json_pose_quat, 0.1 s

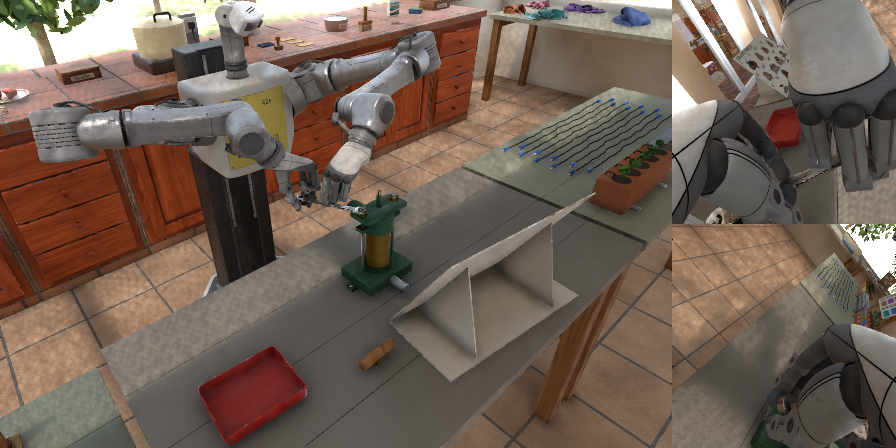R 521 -133 202, 17 2 -98, -10 99 0, 9, tips 16 38 134, 25 62 135, 7 63 135, -11 44 71. L 587 -99 214, -10 -22 -97, -44 89 -16, 0, tips 18 -40 122, 19 -62 124, 7 -47 69, -11 -45 61. Base. Camera 1269 -652 765, -63 53 -57, 65 76 -3
{"right": {"position": [0.521, -0.133, 0.202], "rotation": [0.088, -0.050, 0.995, 0.006], "gripper": 0.009, "thumb": [0.016, 0.038, 0.134], "index": [0.025, 0.062, 0.135], "middle": [0.007, 0.063, 0.135], "ring": [-0.011, 0.044, 0.071]}, "left": {"position": [0.587, -0.099, 0.214], "rotation": [0.075, 0.218, -0.968, 0.098], "gripper": 0.000, "thumb": [0.018, -0.040, 0.122], "index": [0.019, -0.062, 0.124], "middle": [0.007, -0.047, 0.069], "ring": [-0.011, -0.045, 0.061]}, "base": [0.000, 0.000, 0.000]}

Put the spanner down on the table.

{"right": {"position": [0.519, -0.137, 0.202], "gripper": 0.016, "thumb": [0.015, 0.034, 0.134], "index": [0.025, 0.067, 0.135], "middle": [0.007, 0.068, 0.135], "ring": [-0.010, 0.043, 0.072]}, "left": {"position": [0.585, -0.102, 0.216], "rotation": [0.075, 0.220, -0.968, 0.098], "thumb": [0.018, -0.043, 0.121], "index": [0.019, -0.059, 0.122], "middle": [0.007, -0.048, 0.069], "ring": [-0.011, -0.047, 0.060]}}
